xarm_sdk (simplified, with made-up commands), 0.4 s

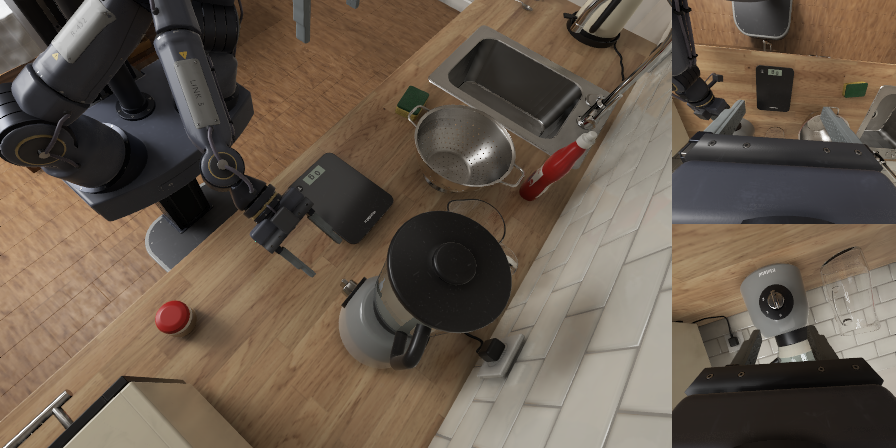R 583 -21 155, 89 12 -44, -2 97 23, 66. L 388 208 400, 0 0 -100, 0 100 0, 110. Camera 702 -204 732, -22 38 -90, 77 63 8
right.set_servo_cartesian([582.8, -20.6, 154.7, 152.8, 60.2, 156.9])
right.set_gripper_position(508)
left.set_servo_cartesian([388.0, 208.4, 400.1, -180.0, -0.1, 180.0])
left.set_gripper_position(850)

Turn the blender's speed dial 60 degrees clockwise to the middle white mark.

right.set_servo_cartesian([592.3, -20.2, 103.1, 148.8, 60.2, 151.6])
left.set_servo_cartesian([387.8, 208.2, 400.1, -180.0, -0.1, 180.0])
